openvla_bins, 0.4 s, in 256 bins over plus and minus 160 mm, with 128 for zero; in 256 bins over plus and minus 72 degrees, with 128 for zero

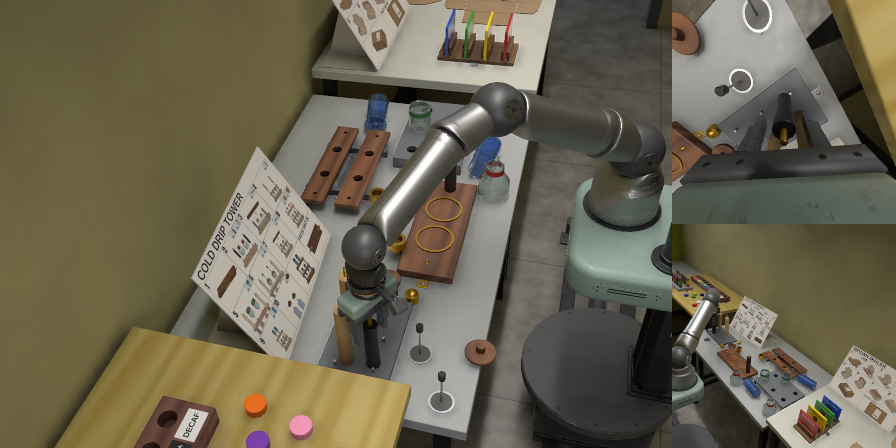R 66 204 1409, 8 73 67, -74 50 -45, 52. Camera 1217, -8 -74 -67

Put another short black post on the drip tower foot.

128 128 128 128 128 128 0
